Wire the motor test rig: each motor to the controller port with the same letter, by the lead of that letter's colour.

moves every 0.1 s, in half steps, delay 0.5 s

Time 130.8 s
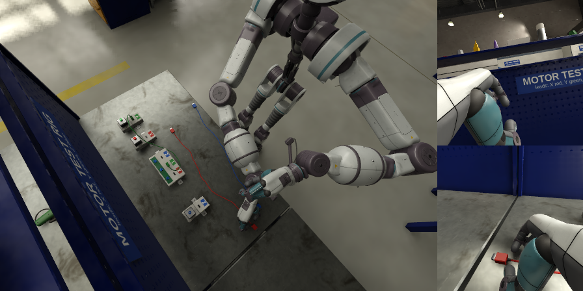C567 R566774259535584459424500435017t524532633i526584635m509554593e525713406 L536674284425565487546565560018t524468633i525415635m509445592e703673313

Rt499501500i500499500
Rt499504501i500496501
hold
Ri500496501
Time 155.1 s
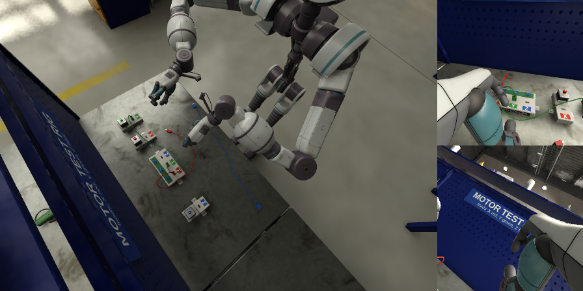C567 R448701385457565437465424446017t524532633i525585635m508554593e471681547 L483726359456586524538493592018t524468633i525415635m509445592e614722321

R450436575486510476500 L460588540497490503500e474534554
R454440566488510477500 L464586525e486526543
R474464538493506487500 L474578513499498502500e496520527
L483560505
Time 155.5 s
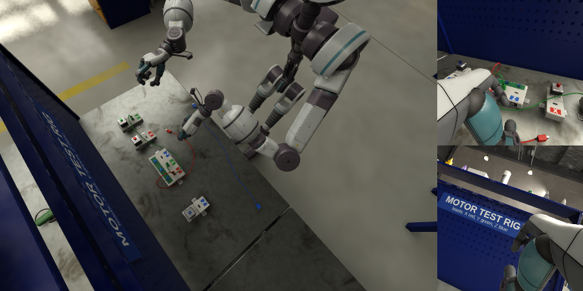C567 R437687400466566433447428456017t524532633i525585635m508554593e477669562 L472742373449585515526498597018t524468633i525415635m509445592e603732334

R498502499500500500500 L491532498
L497508497
hold
hold
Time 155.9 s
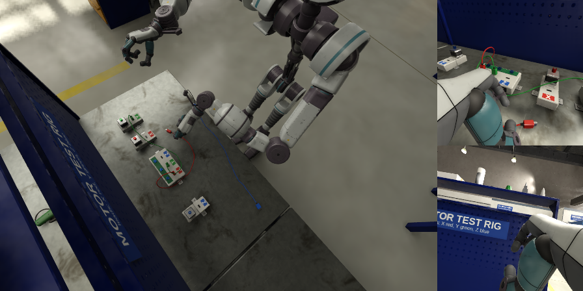C567 R428674415473565429432435466017t524532633i525585635m508554593e485660574 L464761381447584511520500598018t524468633i525415635m509445592e597740346

R500500500
hold
L492502501500506500500
L479504506500516500500
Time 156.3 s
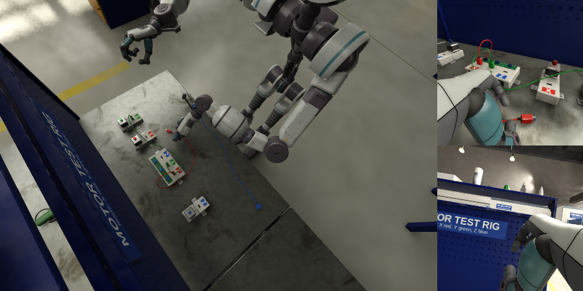C567 R428674415473565429432435466017t524532633i525585635m508554593e486659575 L462766381447584510520500598018t524468633i525415635m509445592e597742348

L474504510500522500500
L473504511500522500500
L473504511500522500500
L471508510500522500500e491482485
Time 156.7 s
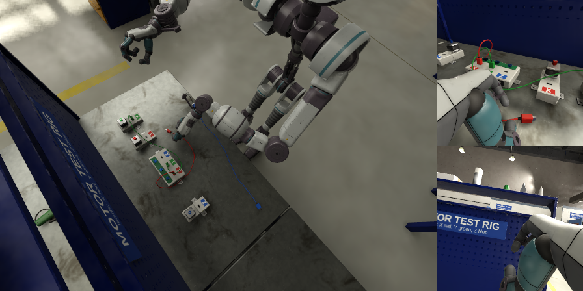C567 R428674415473565429432435466017t524532633i525585635m508554593e486659575 L462766382447584511520500598018t524468633i525415635m509445592e597742348

L478516508502518501500
L489524504502510501500
L501522506
L505506509
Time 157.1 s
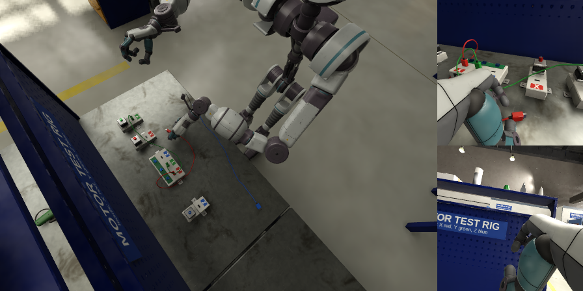C567 R428674415473565429432435466017t524532633i525585635m508554593e486659575 L456768384449584518534501594018t524468633i525415635m509445592e596740347

L506498512
L507498513
L507498513
L506498512
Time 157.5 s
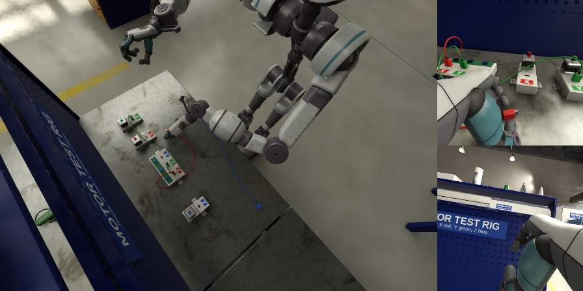C567 R428674415473565429432435466017t524532633i525585635m508554593e486659575 L453772386452584524544500590018t524468633i525415635m509445592e595738345

L506494505
L511486496e506492487
L517484485
L525492479
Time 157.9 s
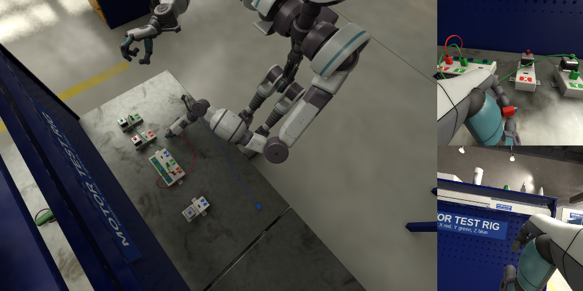C567 R428674415473565429432435466017t524532633i525585635m508554593e486659575 L454771388451584524544500590018t524468633i525415635m509445592e595739346

L529502477
L529500477
L519498482
hold
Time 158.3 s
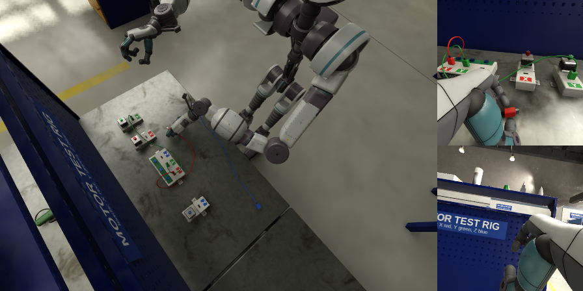C567 R428674415473565429432435466017t524532633i525585635m508554593e486659575 L456769389451584524544501590018t524468633i525415635m509445592e596739346

L501500498
hold
hold
L492500504500504500500e490492497
